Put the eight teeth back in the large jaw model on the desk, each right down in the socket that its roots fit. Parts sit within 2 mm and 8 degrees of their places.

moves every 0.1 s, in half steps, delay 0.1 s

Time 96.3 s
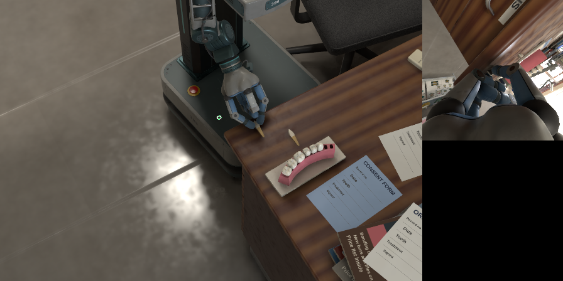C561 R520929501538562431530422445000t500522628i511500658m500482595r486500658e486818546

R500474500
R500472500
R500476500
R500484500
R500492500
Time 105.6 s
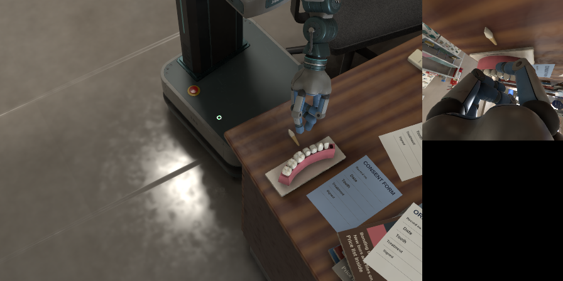C561 R552912486489570429579463451000t500522628i522500657m500482595r478500657e533809561

R483510514493502462500e478486499
R484512512496502461500
R483514511499502461500
R482514513500502462500
R483516511500502462500
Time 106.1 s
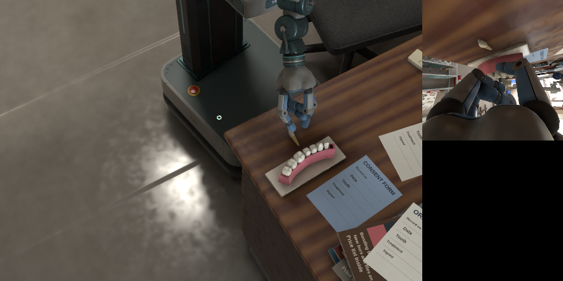C561 R548915490512567426559436451000t500522628i522500657m500482595r478500657e526808561

R485518510503500461500
R485522510507500463500
R487520507508500468500
R493518505508498473500
R495516504506498481500
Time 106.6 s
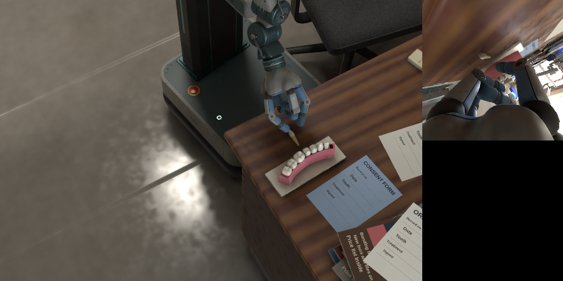C561 R545920492531563429535423447000t500522628i522500657m500482595r478500657e517810554

R497514501504498489500
R500508500
R500504500501500498500
hold
hold
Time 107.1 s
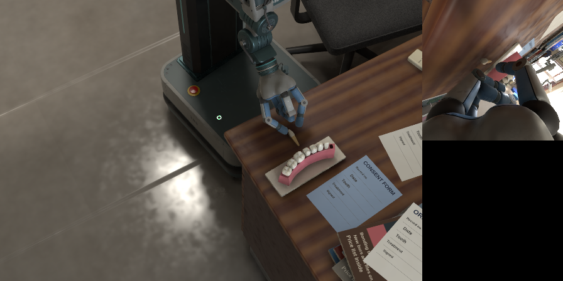C561 R544922493537562430529421445000t500522628i522500657m500482595r478500657e516811550

hold
R500506500500498500500
R499514502
R499522502
R499524502
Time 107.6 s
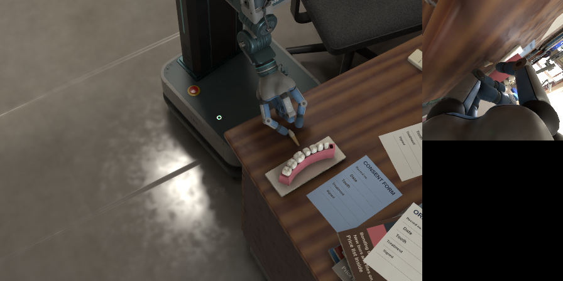C561 R544925493537562431529421446000t500522628i522500657m500482595r478500657e516813549

R502522501
R500520500
R500514500
R500510500
hold
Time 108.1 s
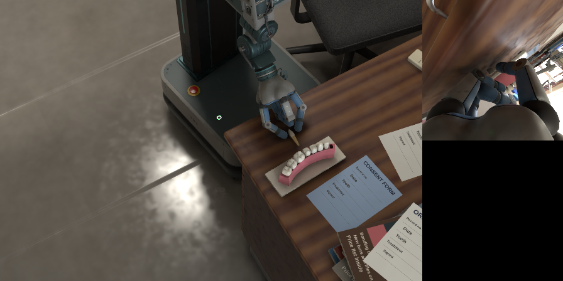C561 R544929493537562431529421446000t500522628i522500657m500482595r478500657e518818547

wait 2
Ri493500501r507500501
hold
Ri493500500r507500500
Ri494500499r506500499
hold
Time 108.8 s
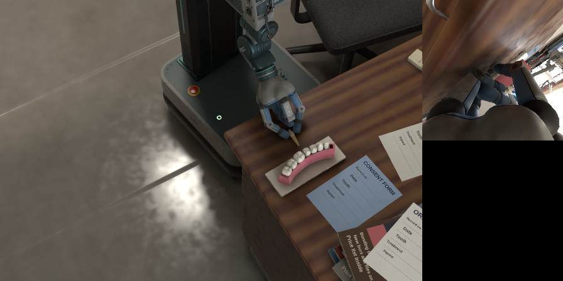C561 R544930493537562431529421446000t500522628i515500658m500482595r485500658e518818547

Rr504500500
Ri495500499r505500499
Ri494500498r507500498
Ri492500497r509500496
Ri491500496r510500495
Ri490500495r509500495
Ri490500494r508500495
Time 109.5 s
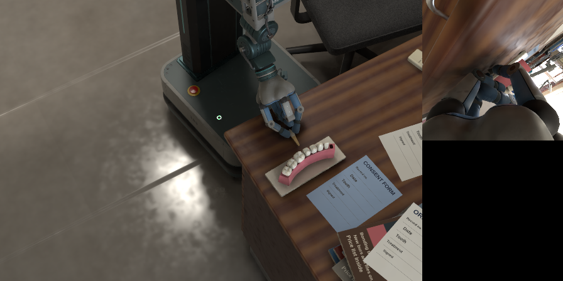C561 R544930493537562431529421446000t500522628i513500659m500482595r488500659e518818547

hold
R500496500
R500488500
R500480500
R500472500
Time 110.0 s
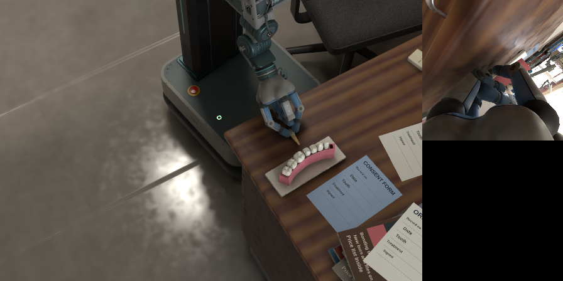C561 R544927493537562431529421446000t500522628i512500657m500482595r487500658e517816548

R500472500
R500476500
R500484500
hold
hold
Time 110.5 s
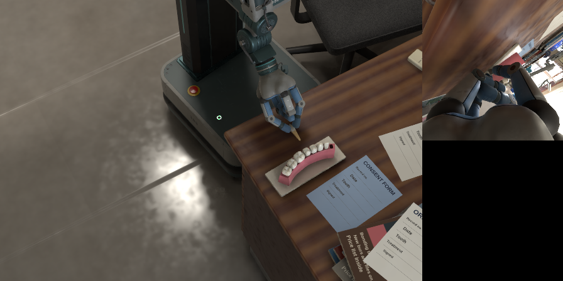C561 R544922493537562431529421446000t500522628i512500657m500482595r487500658e516811550

hold
R501490498497498505500
R504480497496498511500
R506474497494500519500
R509472496492502527500
R511468492493502535500
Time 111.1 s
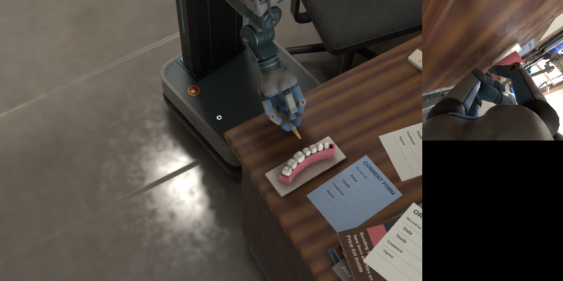C561 R545918493531563429538423449000t500522628i512500657m500482595r487500658e519807556

R512468491493502537500
R515470490495500538500
R516472488497500539500
R517474489499500540500e526490514
R517474489501500539500e525494509
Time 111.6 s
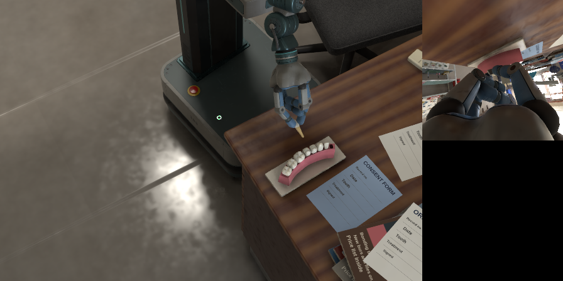C561 R548911490510567426562438452000t500522628i512500657m500482595r487500658e526804562

R516476491506498540500
R518478487508498539500
R519478485508498539500
R518478487511498538500
R518480487515496535500
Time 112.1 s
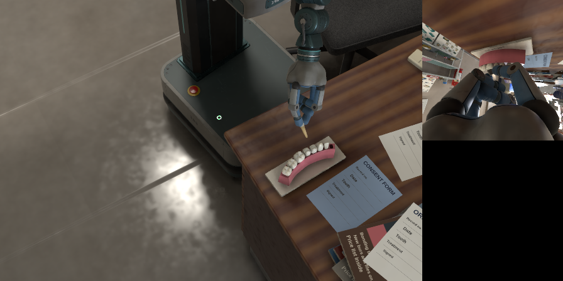C561 R552904487485571431581470451000t500522628i512500657m500482595r487500658e534802560

R520482484516496534500
R520482484519496533500
R522482485521496532500
R522484485522494530500
R523486483523494529500
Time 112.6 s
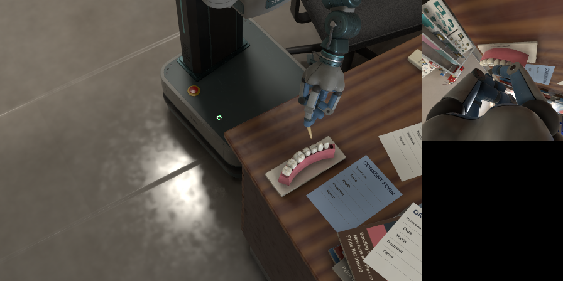C561 R556900484468575442588500452000t500522628i512500657m500482595r487500658e543804553

R524486481526494528500
R524486481528492524500
R524490481529492522500
R525490479530492521500
R529494480533492518500
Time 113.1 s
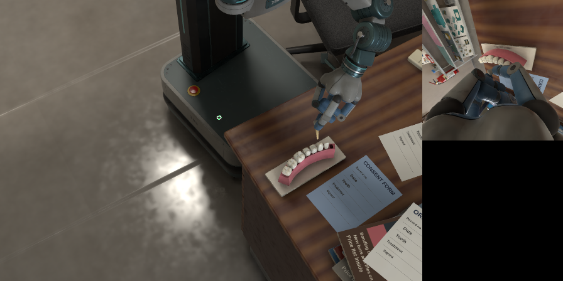C561 R562896479454579459587532462000t500522628i512500657m500482595r487500658e556808543

R529496480534490516500
R529500480534490514500
R529506480534488509500
R527516483535488507500
R521526486534488505500
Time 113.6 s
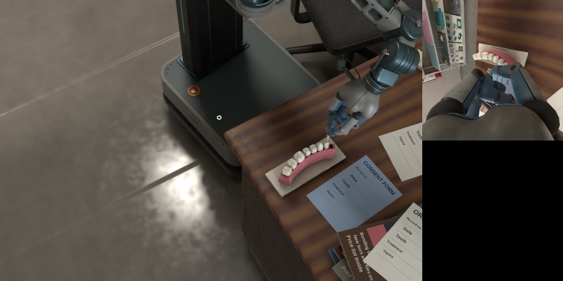C561 R570897475447583480585550484000t500522628i512500657m500482595r487500658e572815533

R515530492530488503500
R505530498525490500500
R500526500516494500500
R500520500509496500500
R500512500
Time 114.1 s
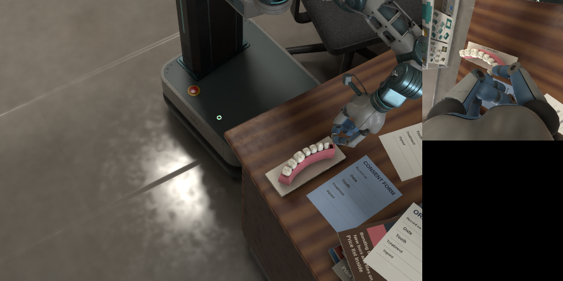C561 R572904474447584495584553503000t500522628i512500657m500482595r487500658e579823527

hold
R498500499501500498500
hold
hold
R502500501
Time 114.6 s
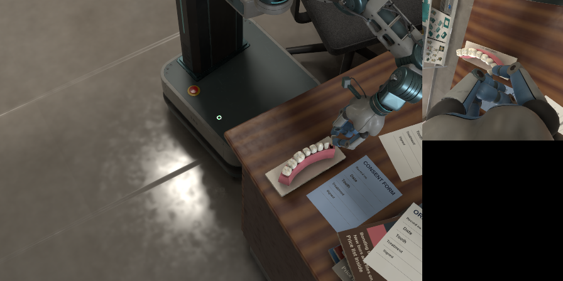C561 R573905474447585496585553504000t500522628i512500657m500482595r487500658e578823527

R502504501
R502510501
R500514500
R500520500
R500524500
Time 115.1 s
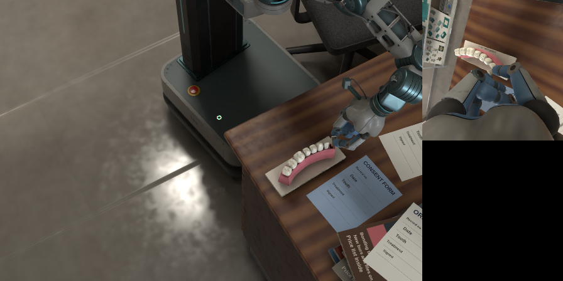C561 R573908474447585496585553504000t500522628i512500657m500482595r487500658e578824527

R500526500e497520494
R500524500
R498520499
R500516500
R500512500
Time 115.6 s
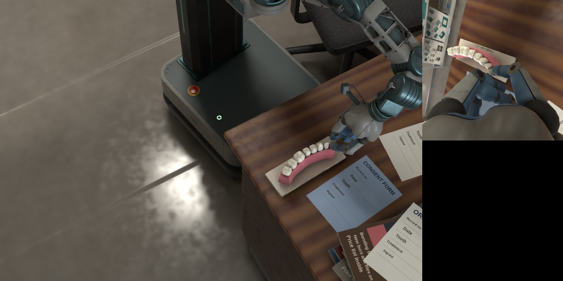C561 R573914474447585496585553504000t500522628i512500657m500482595r487500658e577828526

R500508500
hold
hold
hold
Ri507500500r493500500
R500502500
